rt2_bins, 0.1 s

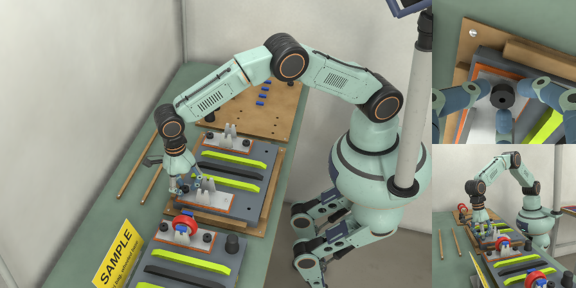R 532 239 55, -13 3 -99, -39 -92 2, 32, tips 0 -24 146, 20 12 147, -20 12 147. Base. Camera 384 1141 1074, 5 -73 -68, -100 -7 1

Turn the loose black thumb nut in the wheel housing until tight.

0 128 128 128 133 126 171 198 128 128 128 128 128 128 128 128 128 128 128 128
